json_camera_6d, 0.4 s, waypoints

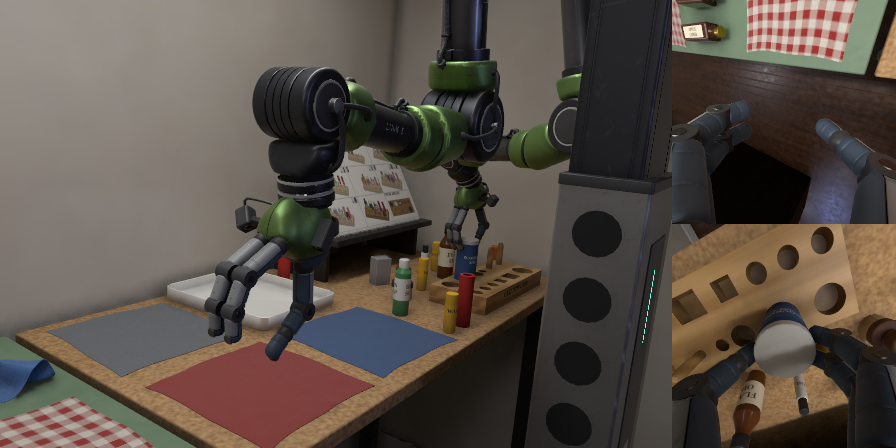R 318 47 1437, -6 99 15, -82 3 -57, 41, tips 0 -30 145, 12 30 147, -12 27 146. L -83 110 589, -38 90 -24, 50 41 76, 60, tips 0 39 145, 12 -38 146, -12 -38 146. Base. Camera 1226, 6 -98 -19
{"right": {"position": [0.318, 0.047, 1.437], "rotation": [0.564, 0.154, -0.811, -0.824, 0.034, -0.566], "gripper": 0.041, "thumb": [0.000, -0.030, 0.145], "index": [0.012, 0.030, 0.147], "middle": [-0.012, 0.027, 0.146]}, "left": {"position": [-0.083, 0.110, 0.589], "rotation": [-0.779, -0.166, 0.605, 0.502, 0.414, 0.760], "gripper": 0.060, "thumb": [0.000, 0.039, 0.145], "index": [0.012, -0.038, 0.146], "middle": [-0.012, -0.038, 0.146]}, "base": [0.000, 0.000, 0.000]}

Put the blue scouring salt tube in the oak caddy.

{"right": {"position": [0.317, 0.057, 1.439], "rotation": [0.564, 0.154, -0.811, -0.824, 0.034, -0.566], "gripper": 0.027, "thumb": [0.000, -0.017, 0.142], "index": [0.012, 0.018, 0.144], "middle": [-0.012, 0.020, 0.145]}, "left": {"position": [-0.083, 0.110, 0.589], "rotation": [-0.779, -0.166, 0.605, 0.502, 0.414, 0.760], "gripper": 0.061, "thumb": [0.000, 0.040, 0.145], "index": [0.012, -0.038, 0.146], "middle": [-0.012, -0.038, 0.146]}, "base": [0.000, 0.000, 0.000]}
